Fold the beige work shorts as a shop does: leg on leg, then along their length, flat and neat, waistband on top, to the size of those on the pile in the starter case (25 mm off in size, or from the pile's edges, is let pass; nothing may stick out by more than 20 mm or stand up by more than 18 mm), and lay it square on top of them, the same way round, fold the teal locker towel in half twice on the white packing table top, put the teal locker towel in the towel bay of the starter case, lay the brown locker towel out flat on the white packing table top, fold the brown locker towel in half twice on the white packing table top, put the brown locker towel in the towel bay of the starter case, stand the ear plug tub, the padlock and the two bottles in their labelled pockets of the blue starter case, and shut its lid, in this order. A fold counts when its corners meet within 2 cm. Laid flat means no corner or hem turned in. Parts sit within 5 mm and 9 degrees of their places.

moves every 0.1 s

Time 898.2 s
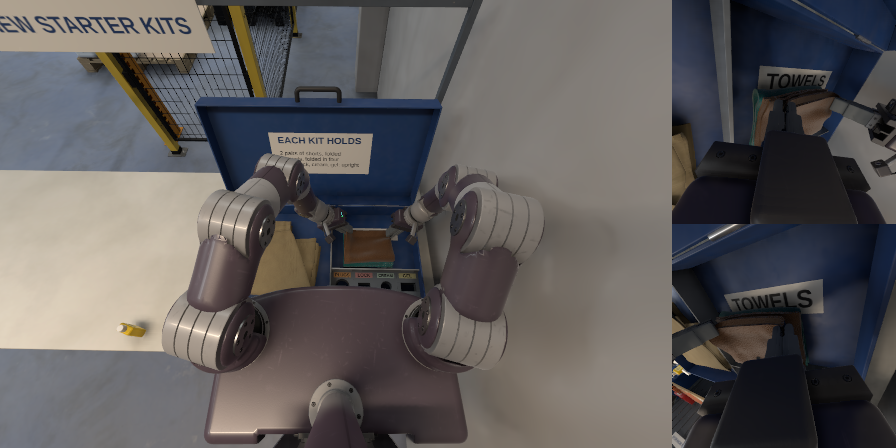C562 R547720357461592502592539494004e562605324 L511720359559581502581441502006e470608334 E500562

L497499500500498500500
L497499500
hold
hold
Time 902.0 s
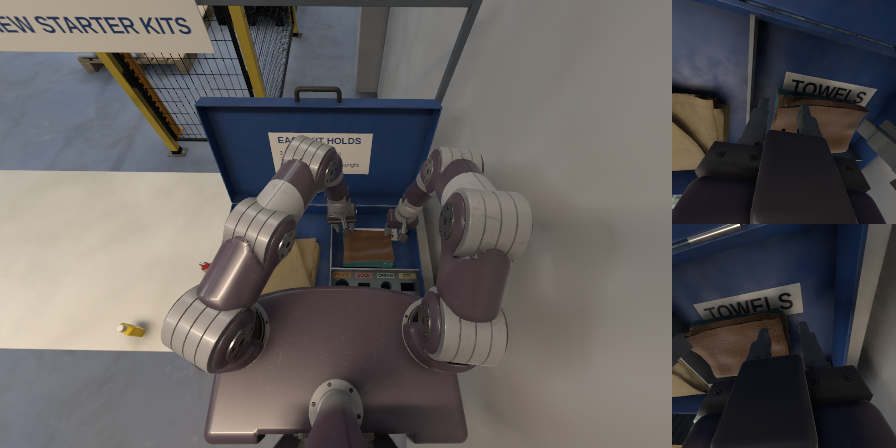C562 R551718358491600501600509496042e553597328 L507718361512599500599488501042e486597334 E500562

R500488499 L498488499
R500489499 L498490499
R500491499 L499492499
R500495499 L499495499
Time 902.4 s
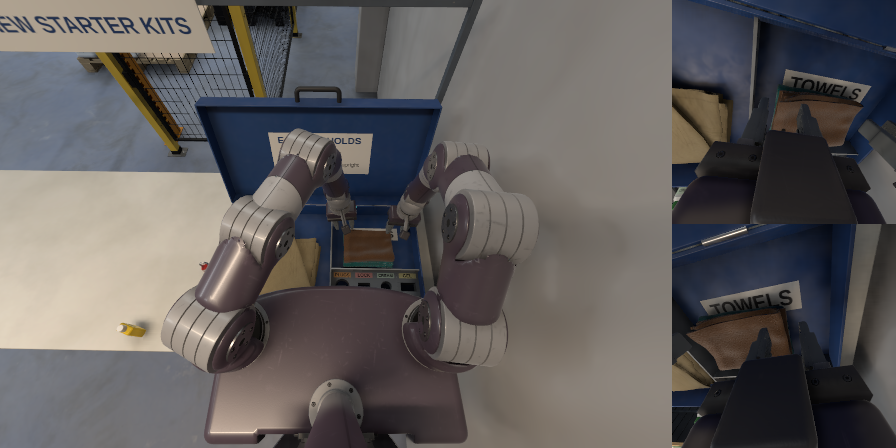C562 R551713357491600501600509495042e553593328 L506713361512599500599488501042e486593334 E500562

R500498499500500500503 L499498499500500500503
L499499499
hold
hold
hold
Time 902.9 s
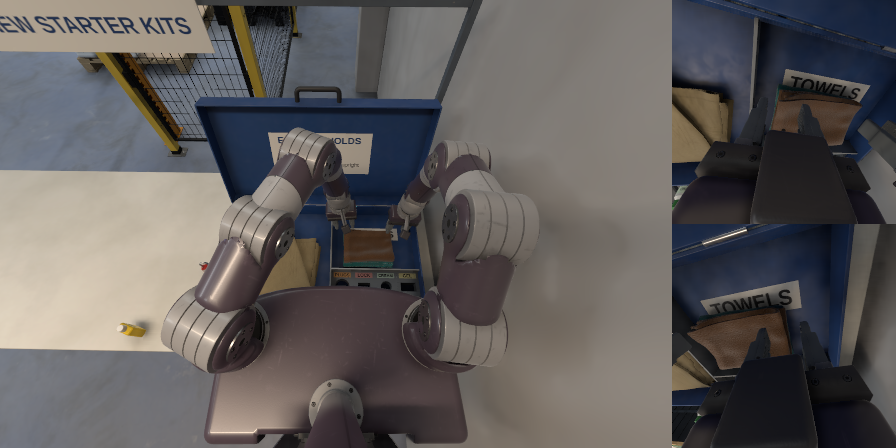C562 R551713357491600501599509495045e553593327 L506713361512599500599488501045e486592333 E500562

R497499500500499499494 L500499498500500501495
R494500502500499498486 L502500497500501502488
R492501502500500497500 L503501496500501503500
R491502502500500497490 L503502497500501504479
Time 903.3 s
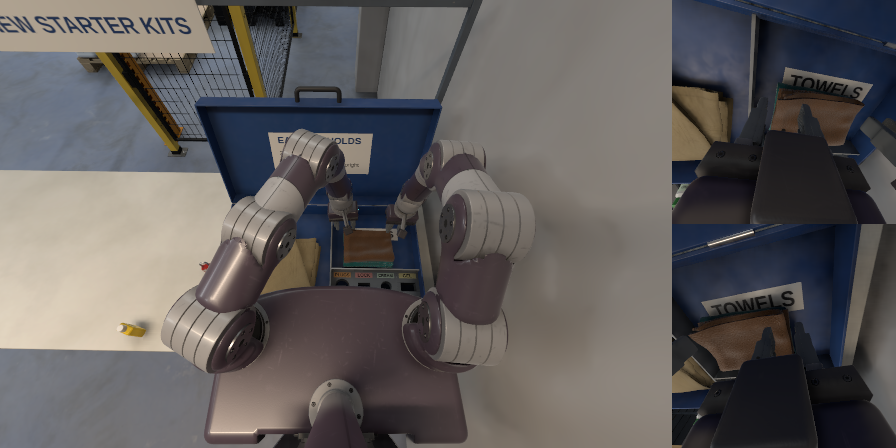C562 R549714358494600501600506496031e551593328 L507713360509600500600491500045e487593333 E500562

R492503502500499497500 L503503497500501504500
R492503502500499496493 L503504496500501504485
R494505501500499496500 L502505496500501504500
R497506500 L501506498501501504500
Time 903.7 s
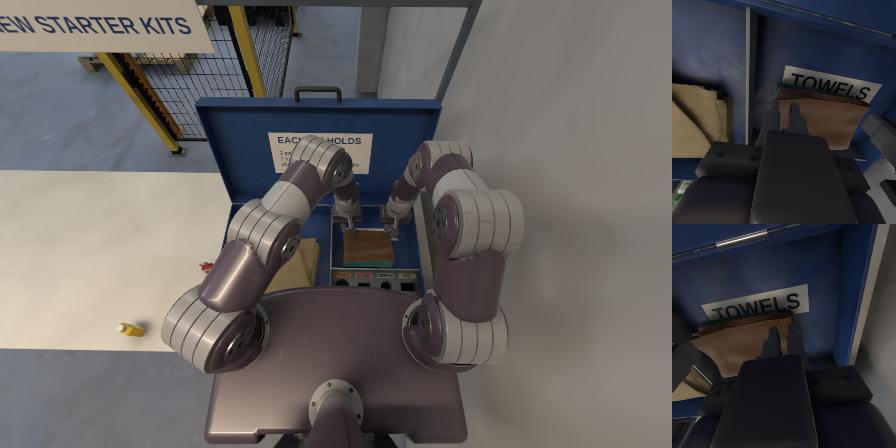C562 R546716360499600500600501497014e546595330 L509716359503600500600497499015e491595332 E500562

R499507499500500499500 L501507498501501503500
R499507499 L500508499
R499508499 L499510499
R499510499 L499512499500500500500
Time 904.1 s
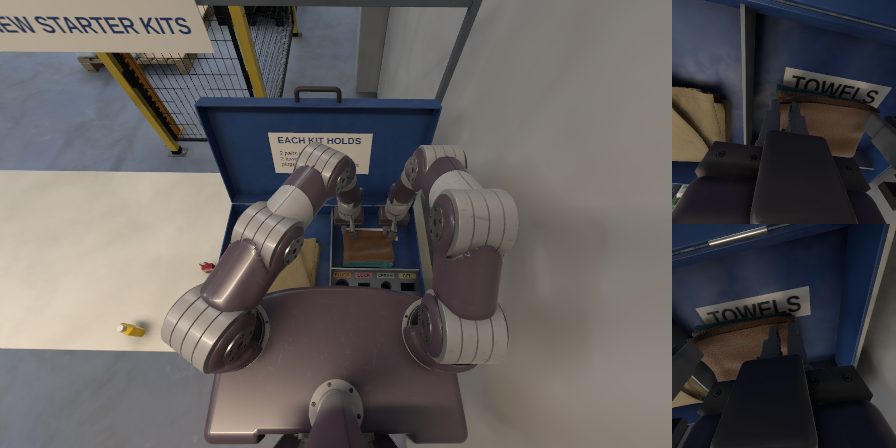C562 R546720359500600500600500497014e546599331 L509720358500600500600500498015e492599331 E500562

R499510500 L500511500
R499509499 L499511499
R500508498 L499510499500500500497
R500506499 L499508499
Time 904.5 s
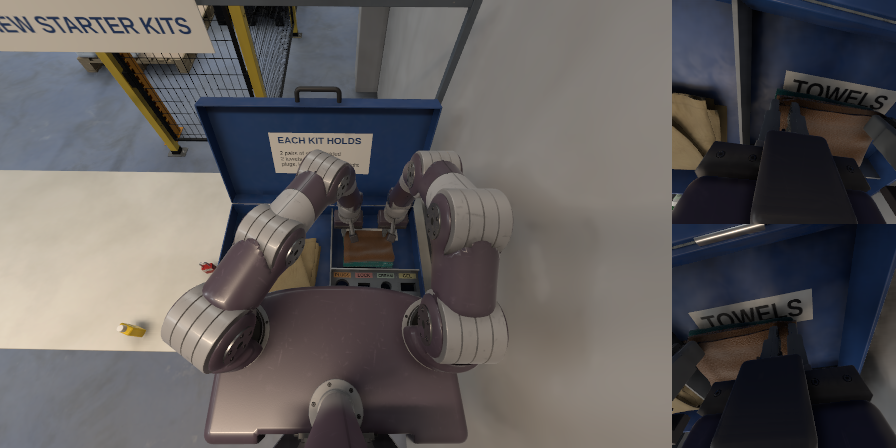C562 R546724359500600500600500497014e546603331 L509725358500600500600500498012e492605331 E500562

R499503499 L500504499
hold
hold
hold
L499500499500500500503
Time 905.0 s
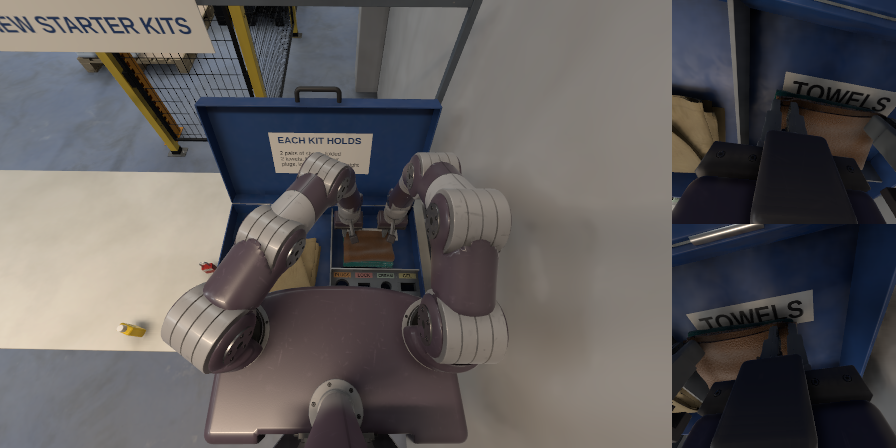C562 R546725360500600500600500497014e546604331 L509726358500600500600500498012e493606331 E500562

hold
L499499499
L499499499501500500497
hold
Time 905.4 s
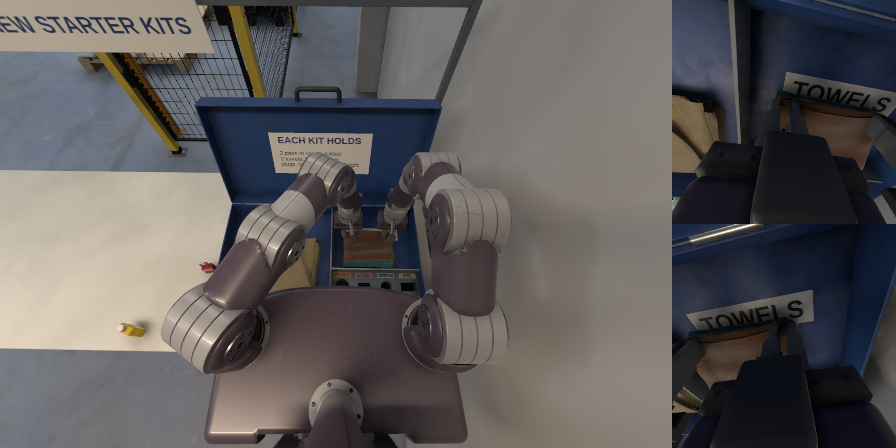C562 R546725360500600500600500497014e546604331 L509726358500600500600500498015e493606331 E500562

hold
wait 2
R499500499 L499500499
R500501499 L499501499
R500501499 L499501499500500500503
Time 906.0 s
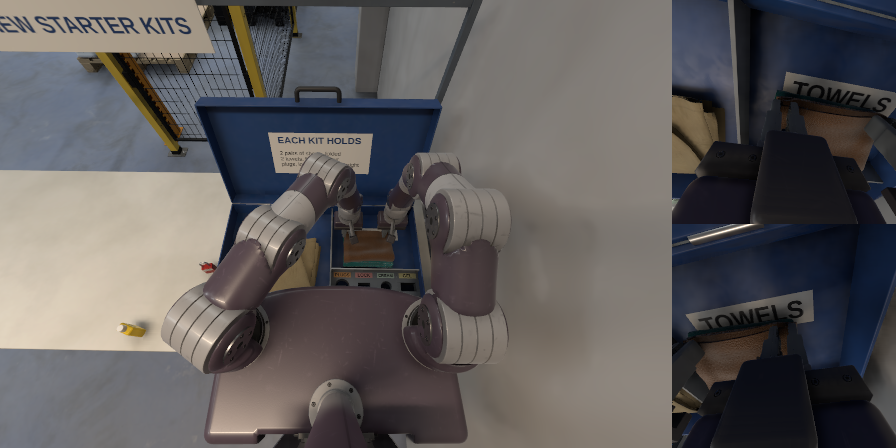C562 R546725360500600500600500497014e546604332 L509727358500600500600500498012e493606331 E500562

R499501499 L499501499
L499501499
L500500500500500500497
hold
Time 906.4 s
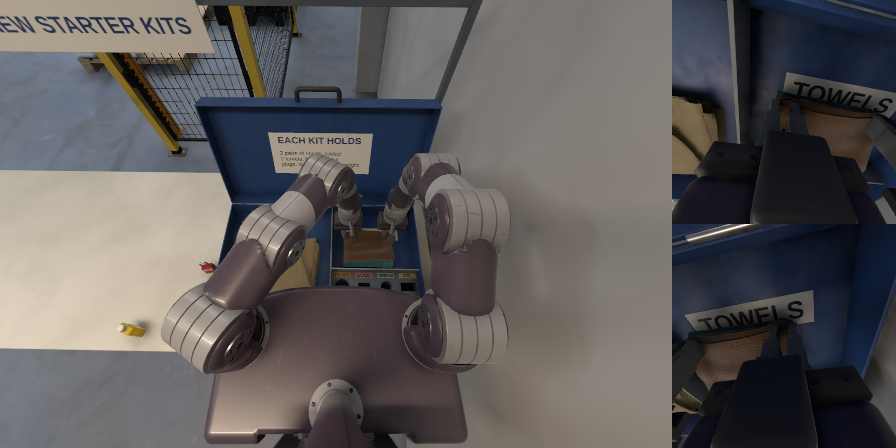C562 R546726360500600500600500497014e546604332 L509727358500600500600500498014e493607331 E500562

hold
L499500499
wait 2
R500497499 L499495499
R500495499 L499489499
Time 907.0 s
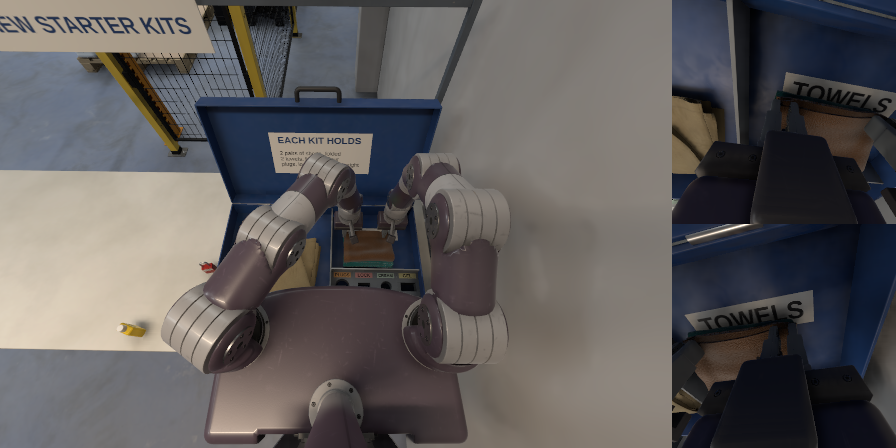C562 R546725360500600500600500497014e546604331 L509726358500600500600500498012e493606331 E500562

R499493499 L499486499
R499491499 L499484499500500500507
R499489499 L498482499
R499488499 L497482499500500500512
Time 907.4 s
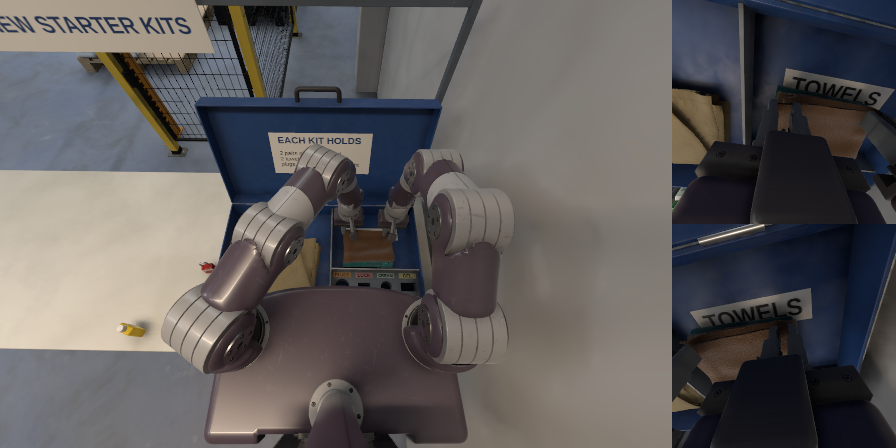C562 R546722360500600500600500497014e546601331 L509720358500600500600500498019e492599331 E500562

R499488499 L492482498
R499488500500500500507 L486482498500500500512
R499487499 L482486498
R499486498500500500507 L480489498499500500511
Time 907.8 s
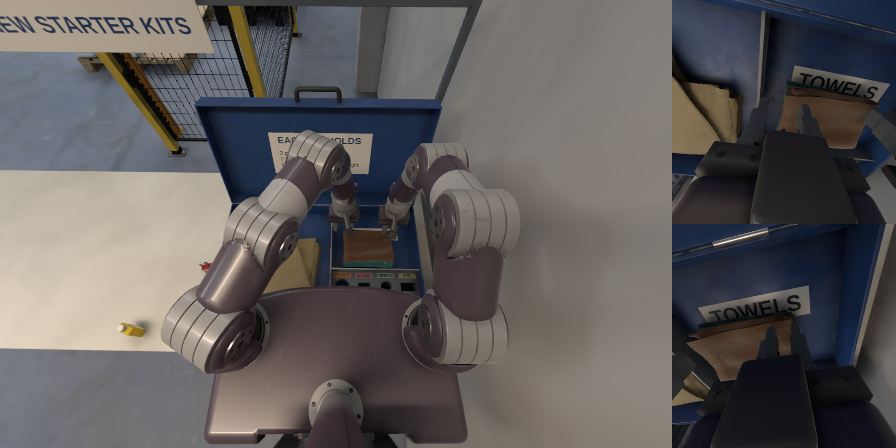C562 R546717359500600500600500497021e546596330 L504713358500600501600500498043e489591332 E500562

R499487498 L480492498
R498488498500500499507 L480494498500500500509
R497489498 L480495498
R496491497500500500505 L480496498500500501508
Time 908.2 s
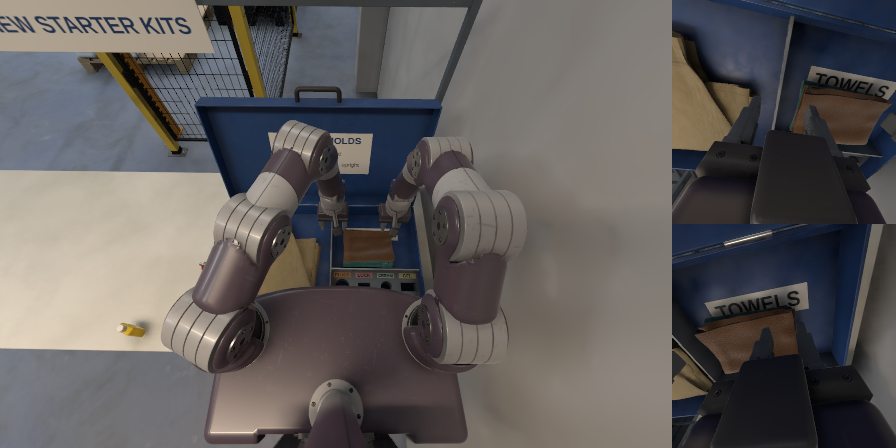C562 R545712359500600500600500497035e545591329 L495710358501600500600499498063e483587333 E500562

R495493497 L481497498
R494494496500500500504 L482498497500500500505
R493496496 L484499497
R493497497 L487499498
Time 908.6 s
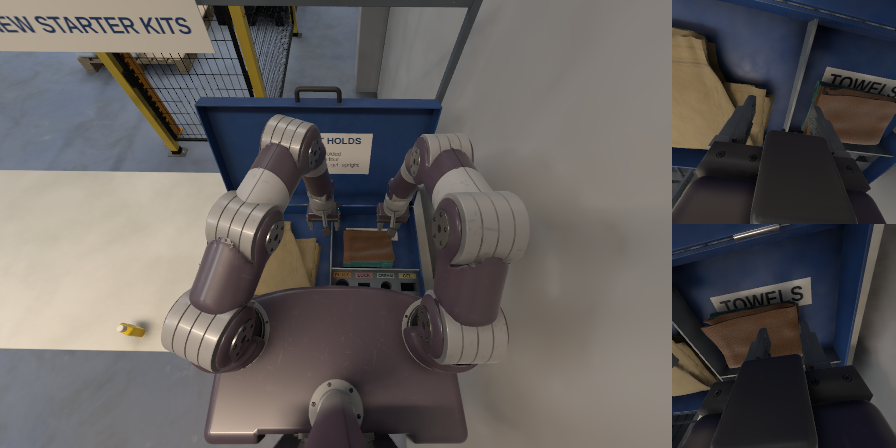C562 R543710358500600500600500497044e544589328 L488709357501600500600499498076e479586335 E500562

R496497498 L493499499
L497499499
hold
hold
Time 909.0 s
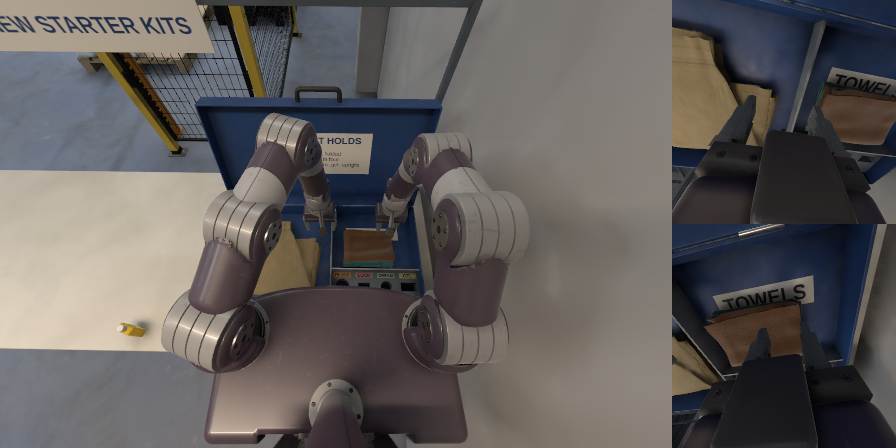C562 R542709358500600500600500497044e543588328 L486709357501600500600499498076e478585335 E500562

L492499499
L484498500
L478498500
L473498500
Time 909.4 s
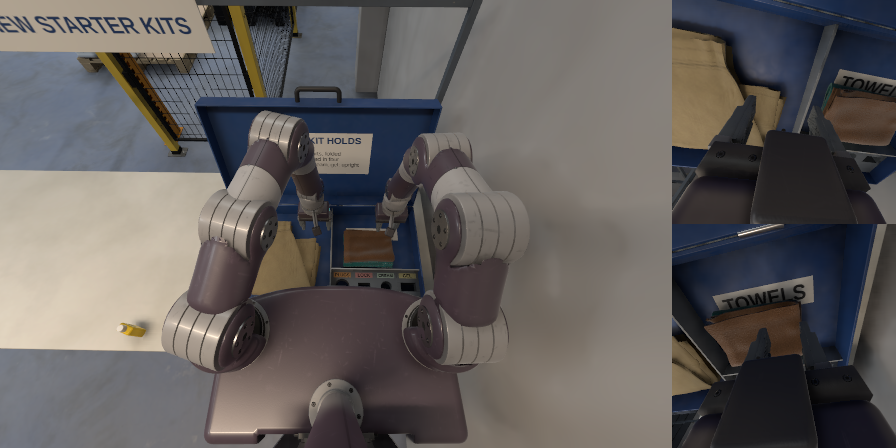C562 R542709358500600500600500497044e543588328 L480709357501600500600499498076e473585336 E500562

L470498500
L468498500500500501500
L468498500
L468498500
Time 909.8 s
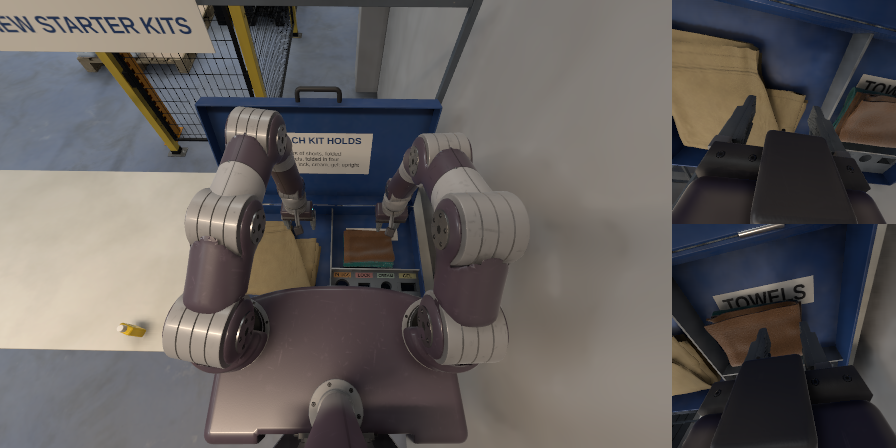C562 R542709358500600500600500497044e543588328 L467708358500600500600500497076e463583338 E500562

L470498500
L472497500
L476497500
L482498499
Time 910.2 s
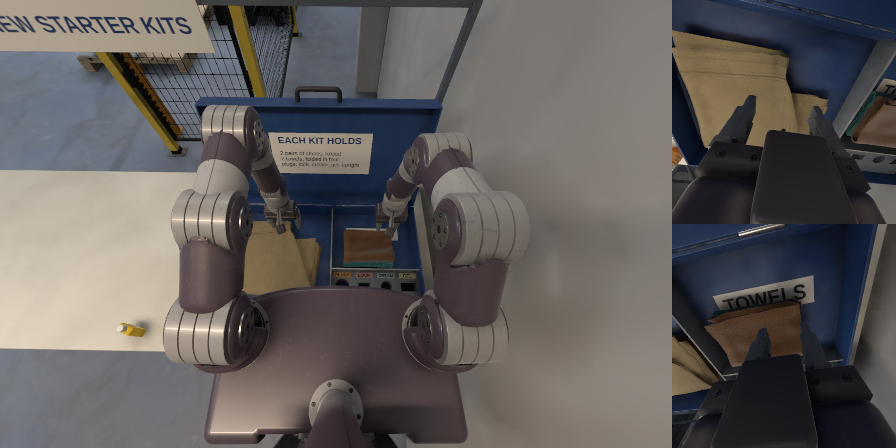C562 R542709358500600500600500497044e543588328 L455707358501600500600499497076e454582338 E500562

L490499499
hold
hold
hold
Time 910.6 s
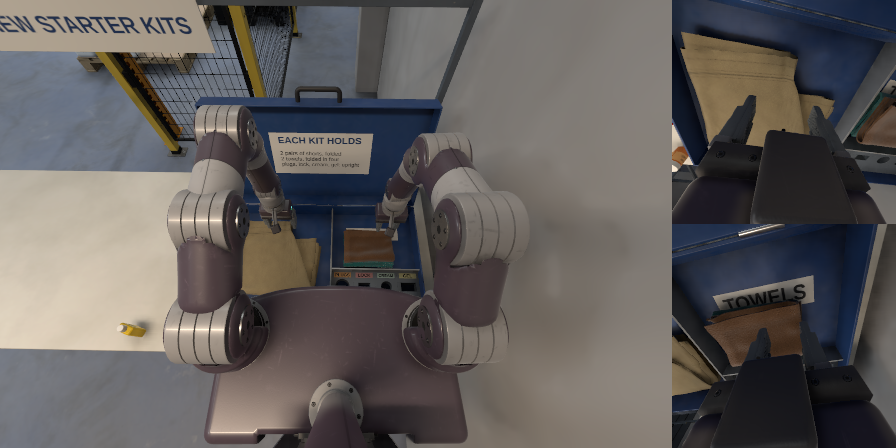C562 R542709358500600500600500497044e543588328 L452707358500600500600500497076e452582338 E500562

hold
hold
L501499499
hold
hold
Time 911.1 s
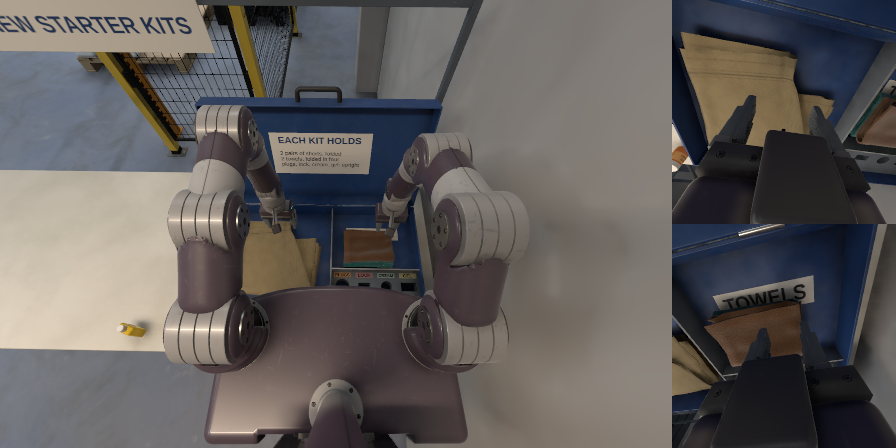C562 R542709358500600500600500497044e543588328 L453707358500600500600500497076e452582338 E500562

hold
R490500499500500500496
R480500500500500500489
R474500501
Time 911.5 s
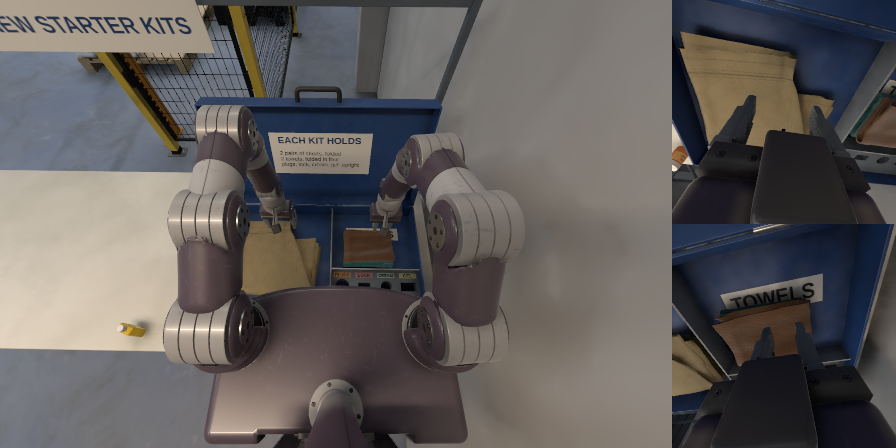C562 R537709358500600500600500497033e540589328 L452707358500600500600500497076e452582339 E500562

R470501501500500500492
R466503501
R465504501500500500492
R465504502
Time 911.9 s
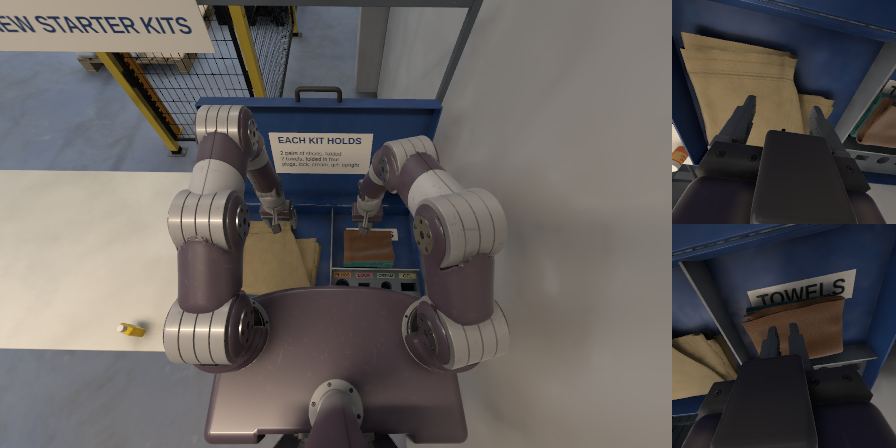C562 R522711359501600500600499497017e531591328 L453707358500600500600500497076e452582338 E500562

R466506502
R468507502
R472509502
R477510502
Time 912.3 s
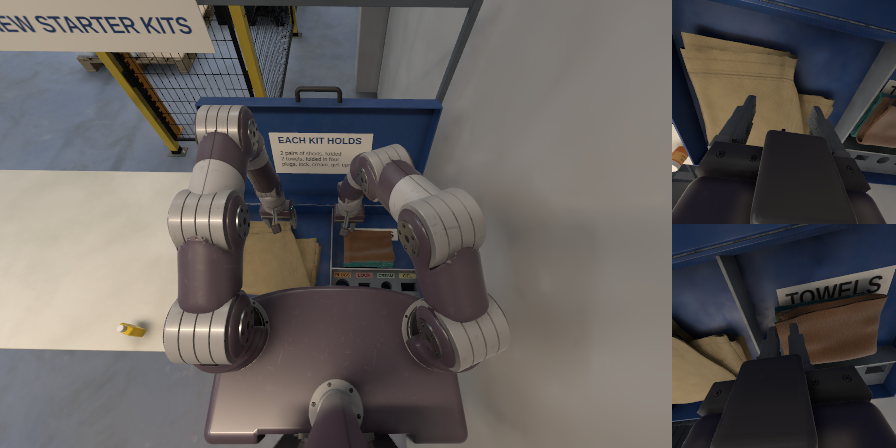C562 R509715360501600500600499497017e521596328 L453707358500600500600500497076e453582338 E500562

R483510501500500501497
R490505501
R497501500
hold
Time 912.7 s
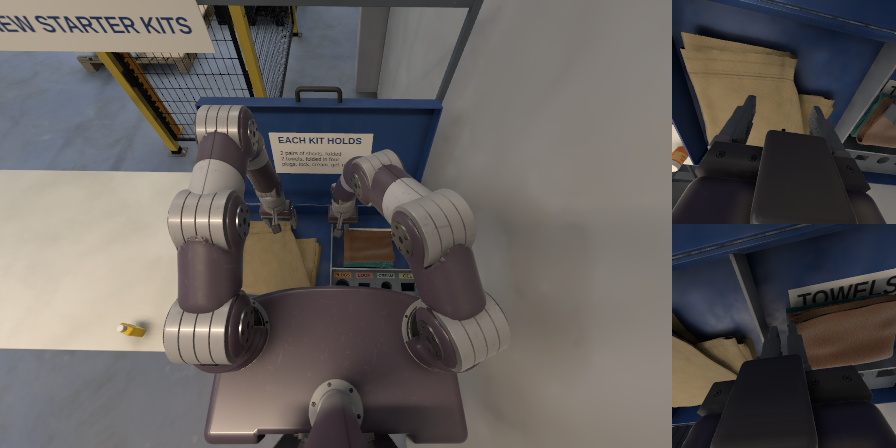C562 R505717361500600500600500497014e519600328 L453707358500600500600500497076e453582338 E500562

hold
hold
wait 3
R502499499
hold
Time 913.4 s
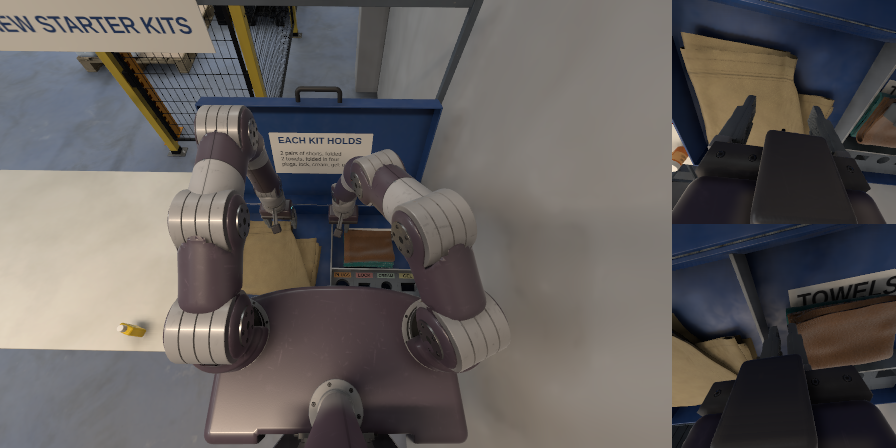C562 R505717361500600500600500497014e519600328 L453707358500600500600500497076e453582338 E500562

hold
hold
R500501499
R500503499
R499505499
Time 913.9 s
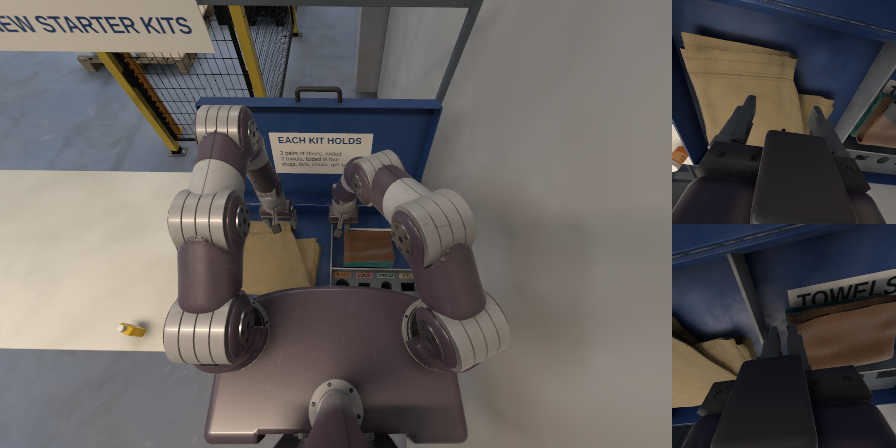C562 R505718361500600500600500497014e519601328 L453707358500600500600500497076e453582338 E500562

R499506499
R500507499
R500508499
R500508499
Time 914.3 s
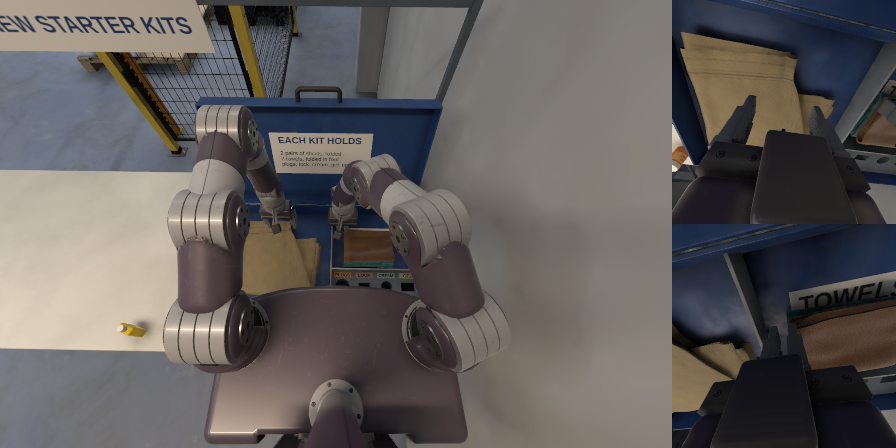C562 R505722361500600500600500497014e518604328 L453707358500600500600500497076e453582338 E500562

R500508499
R501508499
R501507499
R501505499
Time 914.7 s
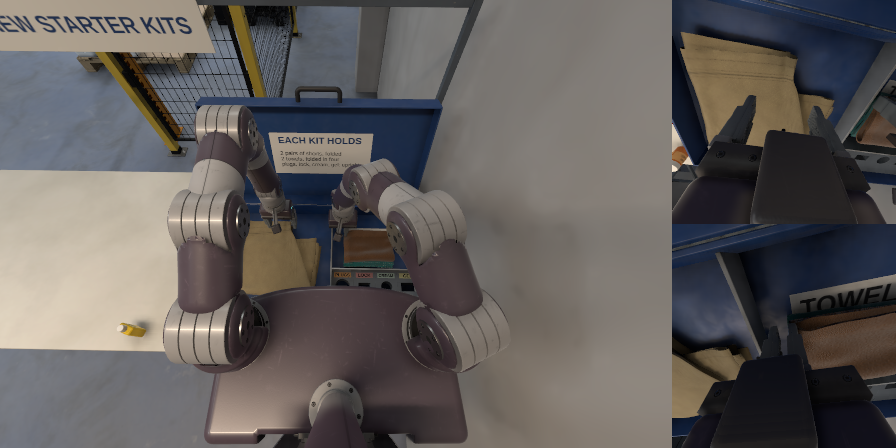C562 R505725361500600500600500497014e518608329 L453707358500600500600500497076e453582338 E500562

R500504499
R500502499
hold
hold
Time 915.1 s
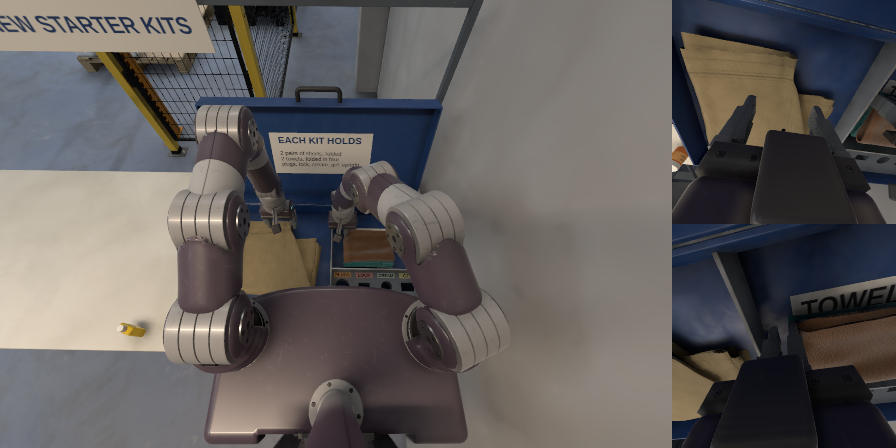C562 R505727361500600500600500497014e518609329 L453707358500600500600500497076e453582338 E500562

R501495499
R501491499
R501487499
R500485499500500500503
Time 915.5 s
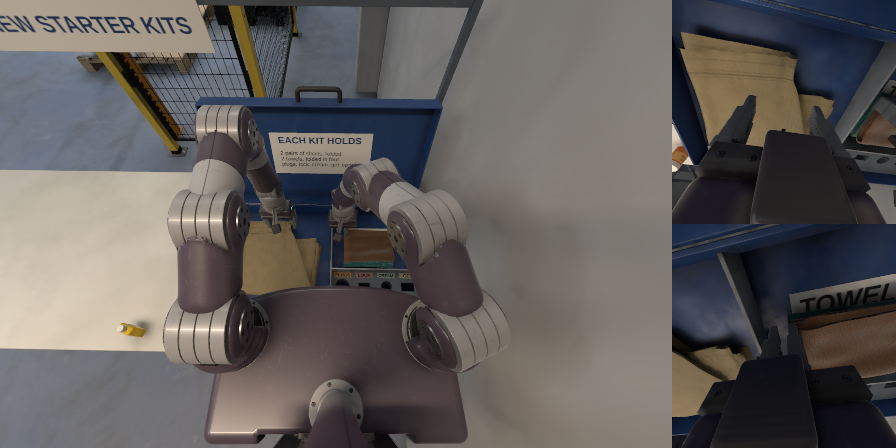C562 R505723361500600500600500497014e518606328 L453707358500600500600500497076e453582338 E500562

R500483499
R500482499500500500509
R501482498
R501482498500500500509
